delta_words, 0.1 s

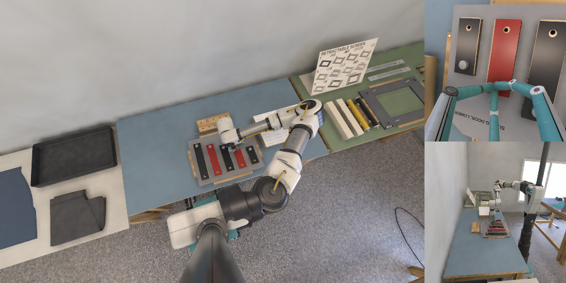R 151 1095 385, 30 95 -3, -95 31 9, 0, tips 0 -7 201, 7 1 199, -5 0 199. Base. Camera 1138, 0 93 36, 100 0 0

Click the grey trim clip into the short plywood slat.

R right 3 down 20 near 2 tipaway 0t500506497i497500499m504500499 B500500500
